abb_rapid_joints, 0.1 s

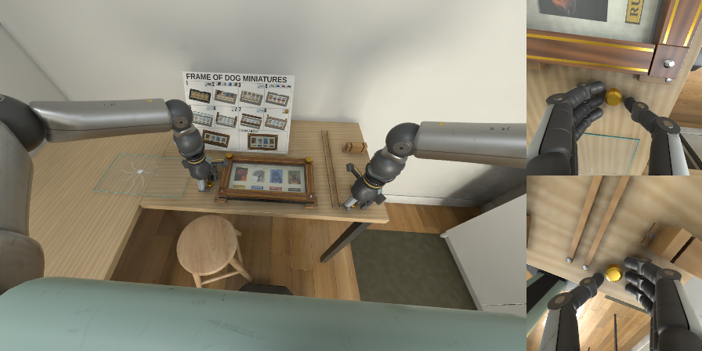R joints 100 50 -126 110 -61 -4 -155, 469 -291 18, 1 -1 -100, 54 -84 2, 30, tips 0 -24 144, 23 23 147, 0 24 146, -23 23 147. L joints 89 43 -110 99 -69 -5 147, 521 243 18, 3 0 -100, -100 -4 -3, 30, tips 0 24 145, 23 -23 146, 0 -24 147, -23 -24 146. Torso joints 708. Base. Head 4 54. Camera 126 5 645, 58 4 -82, 7 -100 0
T_ROB_R: MoveAbsJ [99.7,49.5,-125.7,109.6,-61.4,-4.3,-155.3], vmax, fine, tool0;
T_ROB_R: g_MoveTo 30.4;
T_ROB_R: Set_thumb [0.0,-24.4,144.4];
T_ROB_R: Set_index [23.0,22.8,146.7];
T_ROB_R: Set_middle [0.0,23.6,146.4];
T_ROB_R: Set_ring [-23.0,23.1,146.7];
T_ROB_L: MoveAbsJ [89.3,42.7,-110.1,98.7,-68.6,-4.8,147.3], vmax, fine, tool0;
T_ROB_L: g_MoveTo 30.4;
T_ROB_L: Set_thumb [0.0,24.1,144.7];
T_ROB_L: Set_index [23.0,-23.2,146.3];
T_ROB_L: Set_middle [0.0,-24.0,146.6];
T_ROB_L: Set_ring [-23.0,-23.8,146.1];
Set_torso [708.3];
Set_base [0.0,0.0,0.0];
Set_head [4.0,54.5];

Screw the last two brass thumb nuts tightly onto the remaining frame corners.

T_ROB_R: MoveAbsJ [99.5,49.6,-125.8,109.6,-61.2,-4.6,-155.4], vmax, fine, tool0;
T_ROB_R: g_MoveTo 22.0;
T_ROB_R: Set_thumb [0.0,-20.4,145.3];
T_ROB_R: Set_index [23.0,17.7,146.7];
T_ROB_R: Set_middle [0.0,18.7,146.4];
T_ROB_R: Set_ring [-23.0,18.0,146.7];
T_ROB_L: MoveAbsJ [89.1,42.7,-110.1,98.6,-68.3,-5.2,147.4], vmax, fine, tool0;
T_ROB_L: g_MoveTo 21.9;
T_ROB_L: Set_thumb [0.0,20.1,144.7];
T_ROB_L: Set_index [23.0,-19.2,146.3];
T_ROB_L: Set_middle [0.0,-19.0,146.6];
T_ROB_L: Set_ring [-23.0,-19.8,146.1];
Set_head [3.9,54.4];
